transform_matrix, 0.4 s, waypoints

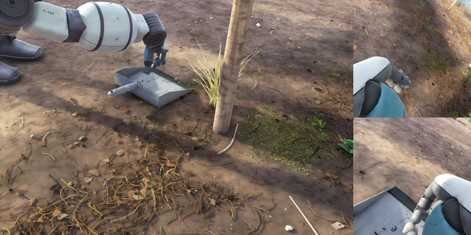R 615 -8 69, -13 4 -99, 31 95 0, 8, tips 25 37 133, 27 75 136, 9 55 85. L 761 237 358, 48 -73 -48, -67 -66 34, 119, tips 21 13 152, 30 -130 154, 6 -130 154. Camera 846 -1270 746, -8 82 -57, 99 14 7
right matrix: -0.940 0.313 -0.135 0.615 0.310 0.950 0.043 -0.008 0.142 -0.001 -0.990 0.069; gripper: 0.008; thumb: 0.025 0.037 0.133; index: 0.027 0.075 0.136; middle: 0.009 0.055 0.085
left matrix: 0.567 -0.670 0.480 0.761 -0.158 -0.660 -0.735 0.237 0.808 0.341 -0.480 0.358; gripper: 0.119; thumb: 0.021 0.013 0.152; index: 0.030 -0.130 0.154; middle: 0.006 -0.130 0.154

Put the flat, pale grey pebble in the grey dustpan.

right matrix: -0.921 0.370 -0.125 0.616 0.367 0.929 0.048 0.013 0.134 -0.001 -0.991 0.011; gripper: 0.003; thumb: 0.025 0.040 0.132; index: 0.027 0.072 0.134; middle: 0.009 0.055 0.084
left matrix: 0.567 -0.670 0.480 0.761 -0.157 -0.659 -0.735 0.236 0.809 0.341 -0.479 0.359
